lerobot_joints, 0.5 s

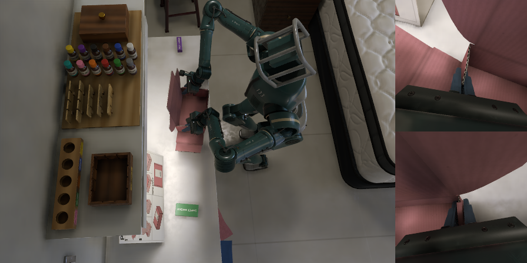R joints 113 30 -122 120 -114 64 -81, 466 -110 42, 49 -2 -87, -3 -100 0, 13. L joints 108 30 -124 124 46 -68 109, 475 110 27, 65 1 -76, 0 -100 -1, 3. Torso joints 260. Base. Camera 459 689 1514, -3 -35 -93, -100 6 1
{"right_j1.pos": 113.3, "right_j2.pos": 30.2, "right_j3.pos": -122.1, "right_j4.pos": 120.0, "right_j5.pos": -113.8, "right_j6.pos": 64.3, "right_j7.pos": -81.4, "right_grip.pos": 12, "left_j1.pos": 108.2, "left_j2.pos": 29.9, "left_j3.pos": -124.1, "left_j4.pos": 123.7, "left_j5.pos": 45.9, "left_j6.pos": -68.2, "left_j7.pos": 108.6, "left_grip.pos": 2, "t1.pos": 260.0, "forward.pos": 0.0, "left.pos": 0.0, "turn_left.pos": 0.0}

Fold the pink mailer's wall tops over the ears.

{"right_j1.pos": 112.9, "right_j2.pos": 32.6, "right_j3.pos": -122.3, "right_j4.pos": 120.9, "right_j5.pos": -114.7, "right_j6.pos": 61.6, "right_j7.pos": -83.5, "right_grip.pos": 6, "left_j1.pos": 107.7, "left_j2.pos": 30.7, "left_j3.pos": -124.5, "left_j4.pos": 123.9, "left_j5.pos": 43.5, "left_j6.pos": -67.5, "left_j7.pos": 109.2, "left_grip.pos": 3, "t1.pos": 259.6, "forward.pos": 0.0, "left.pos": 0.1, "turn_left.pos": 0.0}
